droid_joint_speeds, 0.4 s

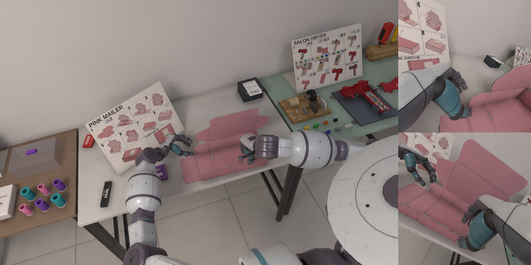R joints 64 32 -65 119 22 -96 73, 628 -15 973, 3 2 -100, 100 -9 3, 40, tips 21 28 153, 30 88 155, 5 89 155. L joints 55 39 -39 70 100 -49 4, 819 213 915, -14 -76 -64, -99 17 1, 46, tips 22 -25 153, 30 -91 154, 6 -91 155. Torso joints 535. Base. Camera -27 310 2029, 63 -12 -77, -31 -94 -11

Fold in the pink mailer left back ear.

[-0.02, -0.03, -0.02, -0.03, -0.05, -0.04, 0.07, 0.66, 0.000, 0.000, 0.000, 0.000, 0.000, 0.000, 0.000, 0.000, 0.000, 0.00, -0.06, -0.10, 0.05, -0.10, 0.15, 0.14, 0.62, 0.000, 0.000, 0.000, 0.000, 0.000, 0.000, 0.000, 0.000, 0.000, 0.001, 0.000, 0.000, 0.000]
